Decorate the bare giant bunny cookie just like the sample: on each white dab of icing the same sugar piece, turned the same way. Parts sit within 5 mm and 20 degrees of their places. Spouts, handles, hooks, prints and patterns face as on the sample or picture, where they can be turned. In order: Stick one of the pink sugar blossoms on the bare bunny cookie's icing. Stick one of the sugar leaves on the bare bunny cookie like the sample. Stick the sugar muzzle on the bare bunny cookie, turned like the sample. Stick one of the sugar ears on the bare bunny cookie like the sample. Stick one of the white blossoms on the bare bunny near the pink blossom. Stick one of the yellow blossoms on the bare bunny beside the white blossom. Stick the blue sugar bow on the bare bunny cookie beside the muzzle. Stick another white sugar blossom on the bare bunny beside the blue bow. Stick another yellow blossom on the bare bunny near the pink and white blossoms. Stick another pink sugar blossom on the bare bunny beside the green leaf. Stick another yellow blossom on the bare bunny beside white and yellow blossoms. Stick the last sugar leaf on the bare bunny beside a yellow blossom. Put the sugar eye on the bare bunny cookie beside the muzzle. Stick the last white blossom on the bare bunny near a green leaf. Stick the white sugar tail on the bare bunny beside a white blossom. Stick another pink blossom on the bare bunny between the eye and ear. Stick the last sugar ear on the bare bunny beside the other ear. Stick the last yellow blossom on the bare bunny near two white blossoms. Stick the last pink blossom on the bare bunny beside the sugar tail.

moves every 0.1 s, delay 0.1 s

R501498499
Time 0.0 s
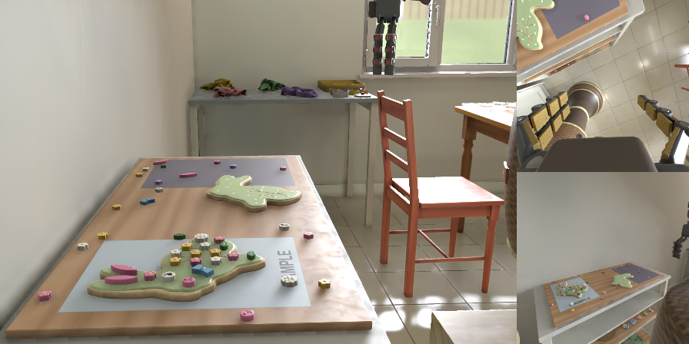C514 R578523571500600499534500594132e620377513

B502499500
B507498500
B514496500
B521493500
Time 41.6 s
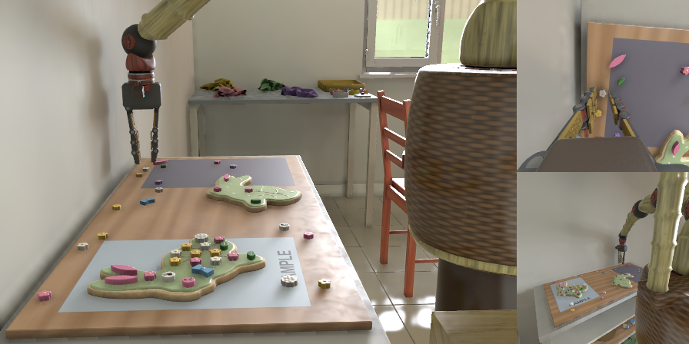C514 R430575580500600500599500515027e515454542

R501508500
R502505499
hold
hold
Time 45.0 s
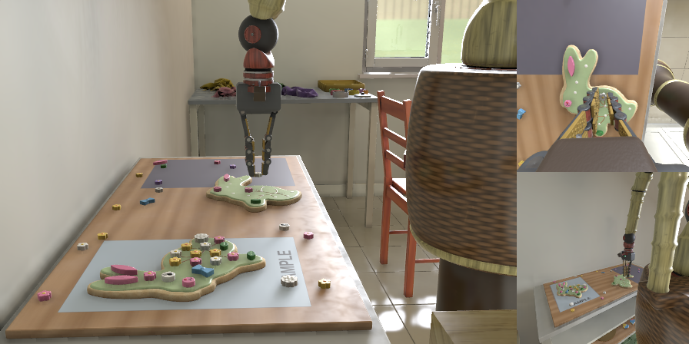C514 R501569532500600500600500508015e541403520

hold
R501499501500500500500
hold
hold
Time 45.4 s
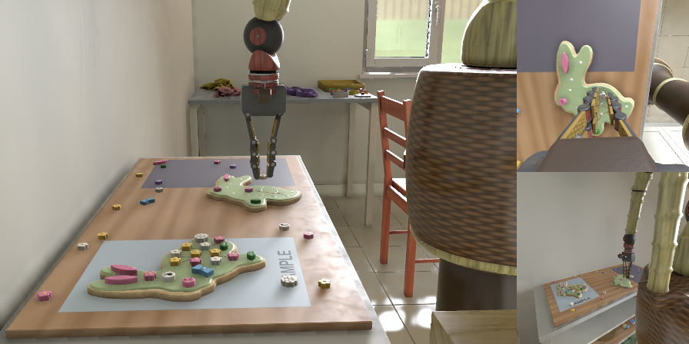C514 R504570530500600500600500507015e542403519

R501498500
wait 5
R501499501
hold
hold
hold
R501503501500499500500
R502507502
R503510502500499500500
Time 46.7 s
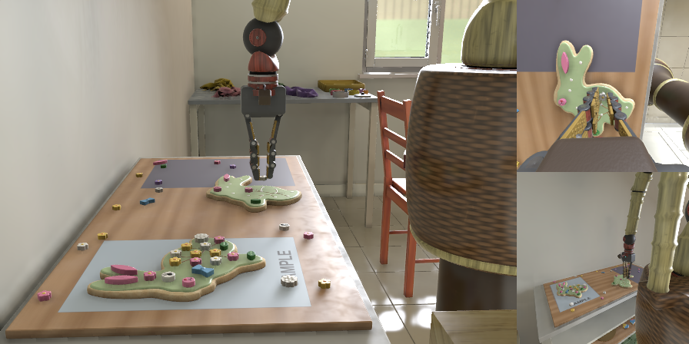C514 R504571530500600500600500508015e541404519

R502509501
R502507500
R502505500500500500510
R501502500500500501505
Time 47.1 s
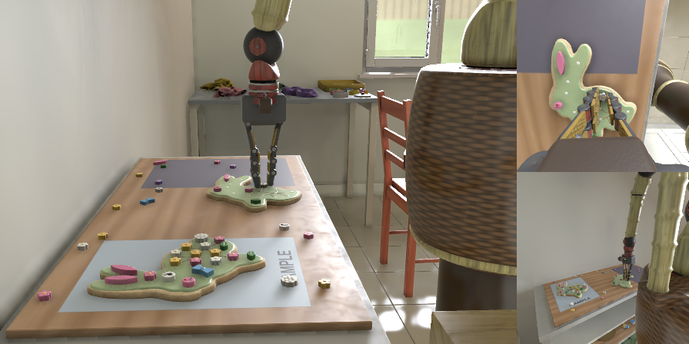C514 R504575530500600500600500509015e539407520

hold
hold
hold
hold
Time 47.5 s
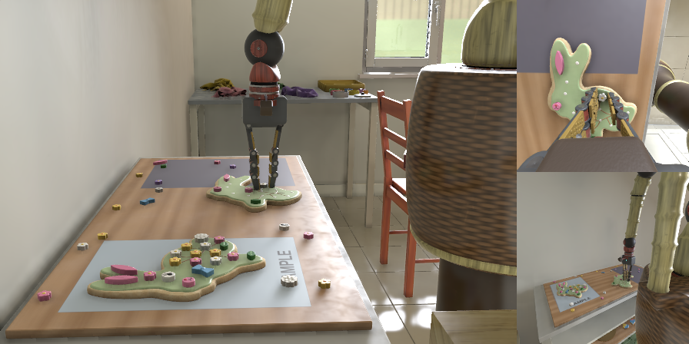C514 R504576530500600500600500509021e539408520

R501498501
hold
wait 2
R501492500
R500486500500500500506
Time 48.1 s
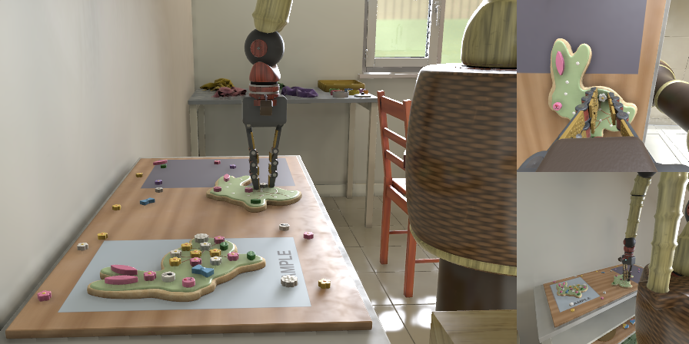C514 R504576530500600500600500509021e539408521

R496485499
R491489496
R478491492
R467493488
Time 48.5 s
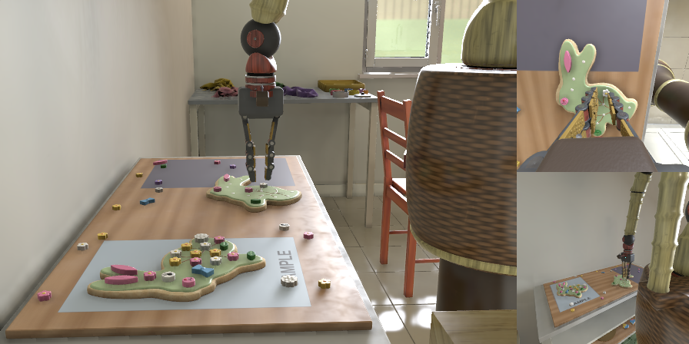C514 R501571529500600500600500509021e540405519

R457494485
R453496483
R450496482
R451497481499501500500
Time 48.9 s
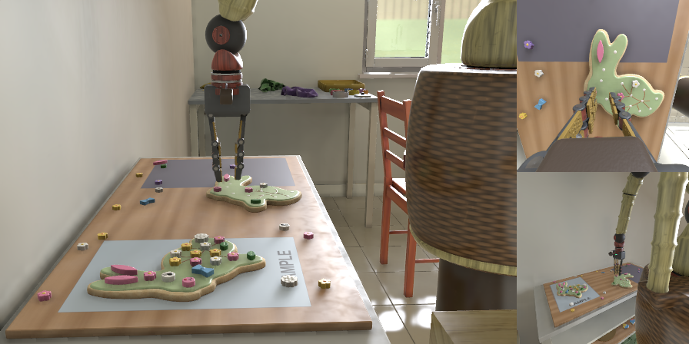C514 R486570524500600500600500509027e535408514

R451497482
R450497482
R450498482
R450498482
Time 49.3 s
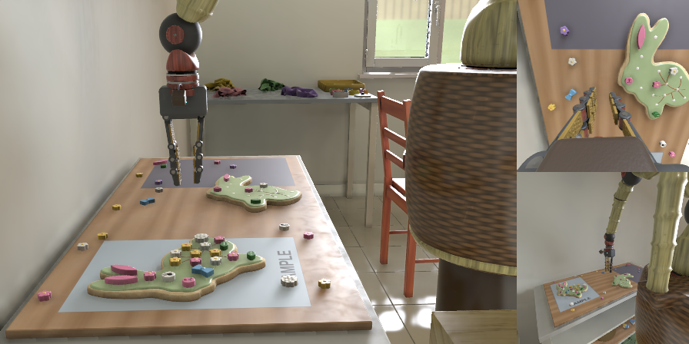C514 R462569515501600500600499508027e526415509

R450499482500501501500
R451500482
R456501483
R463502486
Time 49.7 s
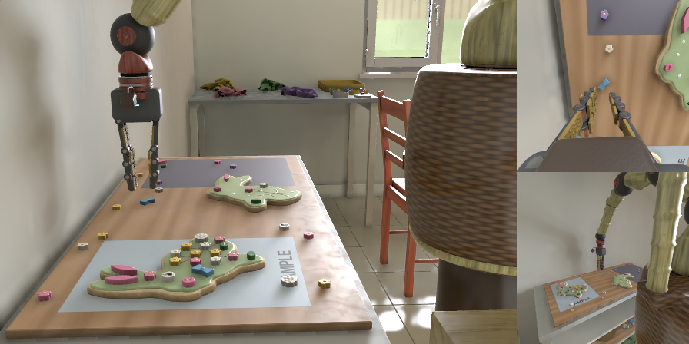C514 R441570507501600500600499507027e518426504

R474504491
R484505494
R494504498
R499500500
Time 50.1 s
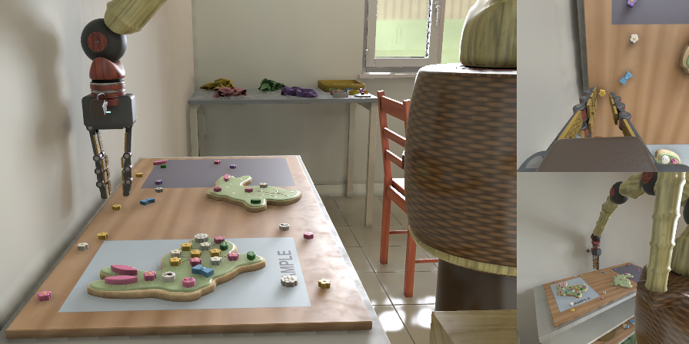C514 R431572504501600500600499507027e513435501

hold
hold
hold
hold
R502503500
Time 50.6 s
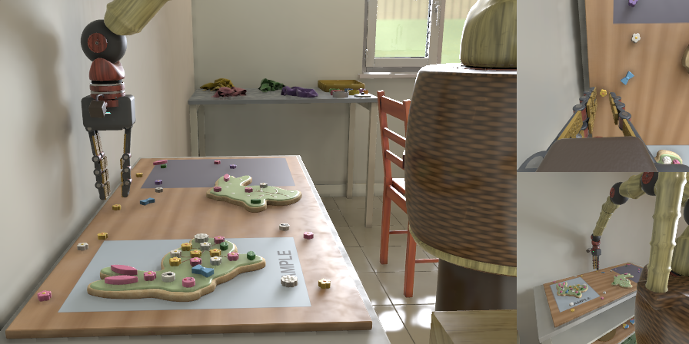C514 R430573504500600500600500507027e512436501

R503508500500501501500
R504511500
R502509501500500500485
R501507501
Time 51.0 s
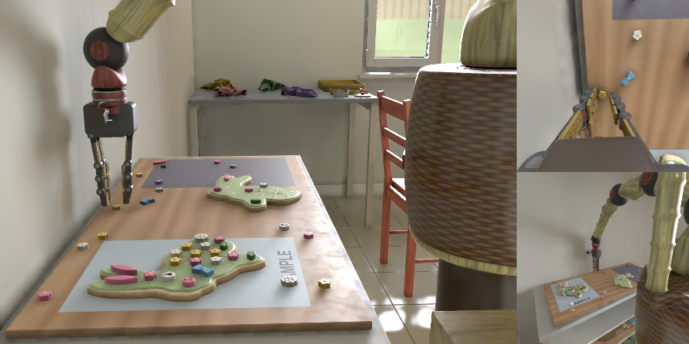C514 R431576503500600500600500506027e512438501

R501505501
R502502500
hold
hold
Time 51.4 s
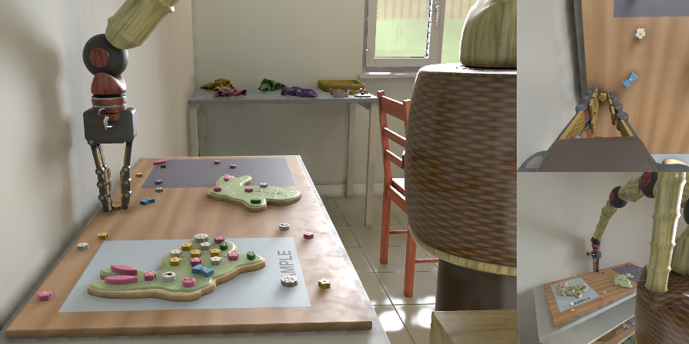C514 R431579504500600500600500506016e511440501

hold
hold
R501489501500500500497
R502480501
R505478503500502501500
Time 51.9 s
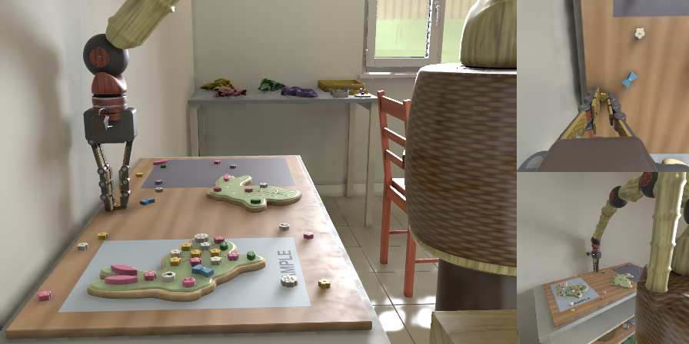C514 R431578503500600500600500506014e512440501

R513484505500504500500
R522488509500508500500
R530490512500511500500
R540493515499514500500
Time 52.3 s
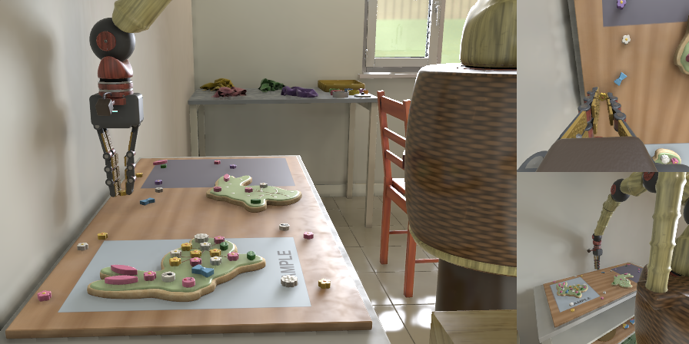C514 R435572505500600500600500501014e515431502

R545494518499515500500
R547495519500516499500
R547496519500517499500
R546498519500517499500
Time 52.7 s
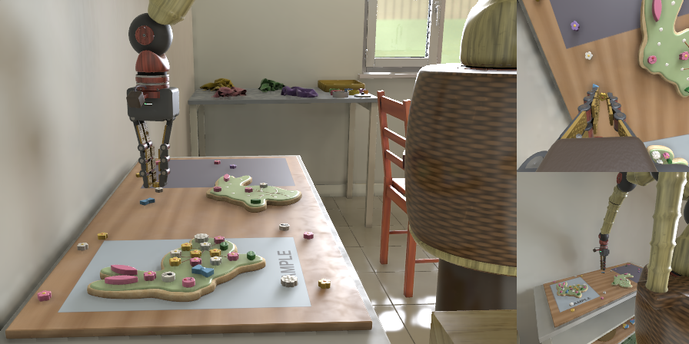C514 R452570512499600500598501480014e522420506

R547498519500517499500
R546498519500516499500
R546498519500516500500
R547499519500516500500
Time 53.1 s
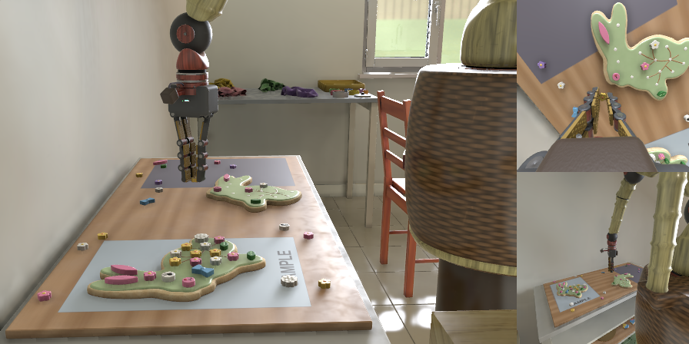C514 R471569519500600500590500457014e529412511

R547499518500516499500
R542500517500515499500
R536501514500513499500
R526501510500509500500
